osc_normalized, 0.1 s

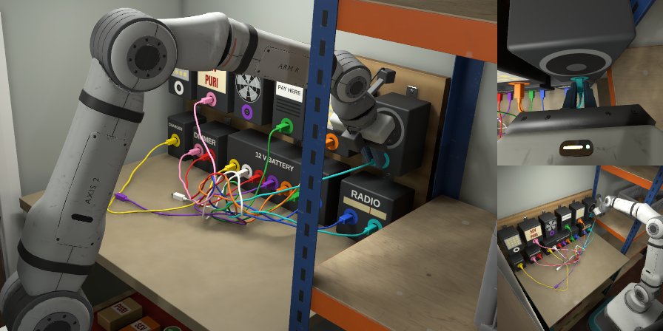R 682 -128 206, 57 1 -82, 1 -100 0, 11. Camera -288 -744 667, 65 64 -40, 71 -70 4

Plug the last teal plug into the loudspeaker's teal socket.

[-0.032, -0.002, 0.000, 0.000, 0.000, 0.000, 1.00]
